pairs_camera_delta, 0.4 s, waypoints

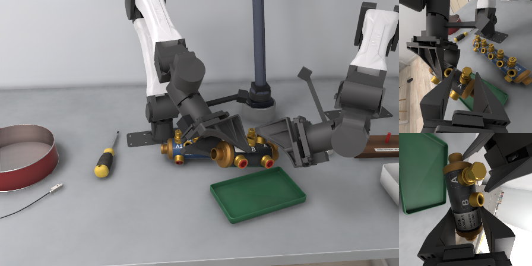R 83 43 834, 50 83 -24, 47 -49 -73, 53. L 138 -6 854, -85 25 46, 48 6 87, 45. Camera 636, 0 -83 -55

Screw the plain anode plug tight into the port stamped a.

R: position x=+0 y=+0 z=+0 grip=-10 | L: position x=-4 y=-10 z=+2 rotation rx=-12.7 ry=-3.2 rz=-24.1
